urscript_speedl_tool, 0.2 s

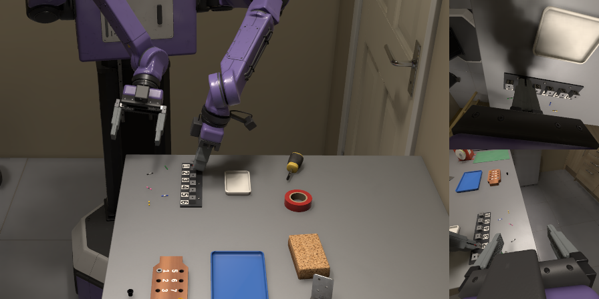R -193 917 1529, -11 55 -83, -99 -11 5, 94. L -41 975 1501, -27 96 -1, 3 -1 -100, 2. Camera 1005, 1 53 85, 100 -2 0

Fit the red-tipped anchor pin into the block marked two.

speedl(in_tool([0.000, 0.000, 0.000, 0.00, 0.00, 0.00]), a=5) # right
rq_move(0) # right
speedl(in_tool([-0.007, 0.002, -0.002, 0.03, 0.55, -0.01]), a=5) # left
rq_move(244) # left
